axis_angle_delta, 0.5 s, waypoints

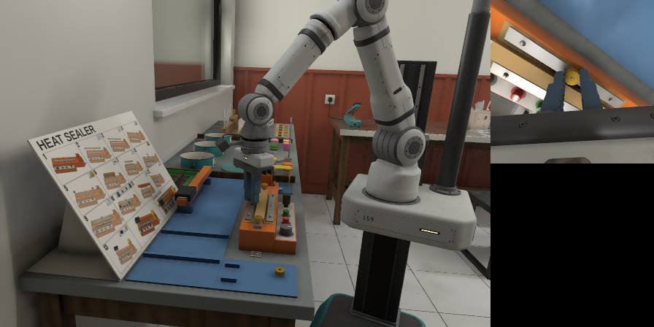R 396 -307 878, 0 0 -100, -48 -88 0, 18. Base. Camera 1154 49 1201, -86 -43 -27, -45 89 3

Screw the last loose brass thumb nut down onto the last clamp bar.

position: 0.0 0.0 0.0; rotation: 0.10 0.05 -0.99 0.4; gripper: 2.8
base: 0.0 0.0 0.0
